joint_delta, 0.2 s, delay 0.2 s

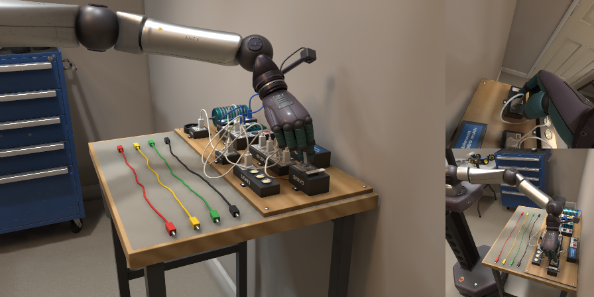R joints -23 96 -84 57 53 56 89, 717 -192 892, 28 -12 -95, -21 -98 6, 0, tips 7 37 124, 17 54 126, 7 45 63, -10 43 56, -22 42 51. Torso joints 753. Base. Camera 265 -842 1190, 36 87 -34, 92 -39 -2

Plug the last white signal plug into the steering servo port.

R597506471291448717696500t506517495i502485494m500500501r500500500l500500501 B500500500
